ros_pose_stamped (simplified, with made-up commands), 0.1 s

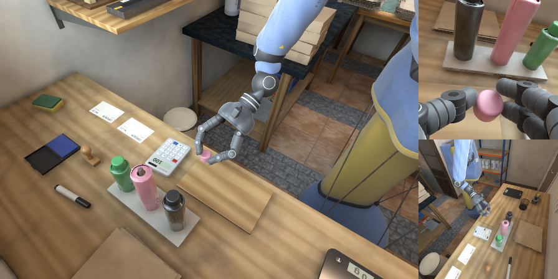R 416 -806 1022, 69 -44 -58, -40 -89 20, 23, tips 0 -24 176, 15 18 176, -15 26 178. Base. Camera 817 -703 1572, -63 -16 -76, -28 96 4
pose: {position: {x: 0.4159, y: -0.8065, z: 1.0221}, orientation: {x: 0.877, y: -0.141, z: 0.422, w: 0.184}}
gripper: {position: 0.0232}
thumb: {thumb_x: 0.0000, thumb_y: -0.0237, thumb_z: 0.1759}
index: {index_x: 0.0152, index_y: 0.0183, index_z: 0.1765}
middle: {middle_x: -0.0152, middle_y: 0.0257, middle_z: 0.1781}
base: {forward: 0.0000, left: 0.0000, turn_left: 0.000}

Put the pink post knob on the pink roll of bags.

pose: {position: {x: 0.4516, y: -0.8302, z: 1.0553}, orientation: {x: 0.880, y: -0.106, z: 0.431, w: 0.170}}
gripper: {position: 0.0088}
thumb: {thumb_x: 0.0000, thumb_y: -0.0194, thumb_z: 0.1741}
index: {index_x: 0.0152, index_y: 0.0184, index_z: 0.1765}
middle: {middle_x: -0.0152, middle_y: 0.0184, middle_z: 0.1762}
